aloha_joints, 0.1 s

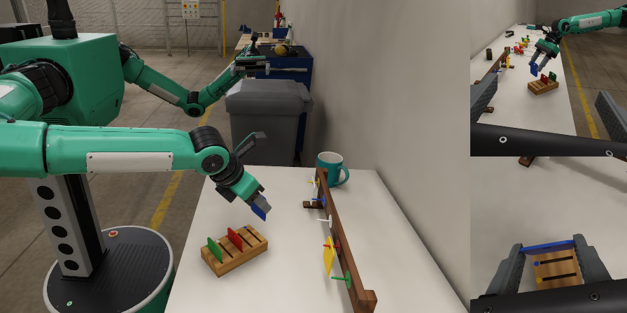R joints 104 68 -113 95 -74 44 -19, 671 -397 134, 46 38 -80, 63 -78 -1, 54. L joints 48 21 -16 93 -71 77 -48, 633 83 323, -1 -100 -7, -100 1 -6, 110. Torso joints 625. Camera 665 -963 550, -7 88 -47, 100 8 0
[0.846, 0.367, -0.285, 1.617, -1.248, 1.344, -0.839, 1.00, 1.812, 1.191, -1.965, 1.662, -1.294, 0.773, -0.328, 0.49, 0.625]

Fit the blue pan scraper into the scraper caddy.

[0.847, 0.367, -0.285, 1.618, -1.248, 1.344, -0.837, 1.00, 1.823, 1.194, -2.018, 1.666, -1.283, 0.732, -0.343, 0.44, 0.625]
